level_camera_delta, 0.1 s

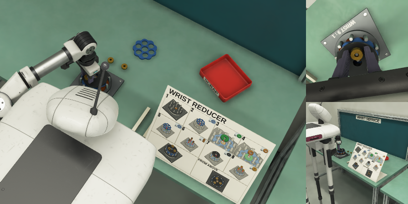R -127 1690 1020, 0 100 0, -63 0 78, 31. Base. Camera 1791, 7 88 48, 100 -7 0

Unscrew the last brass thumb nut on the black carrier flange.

R500501500500559500500 B500500500
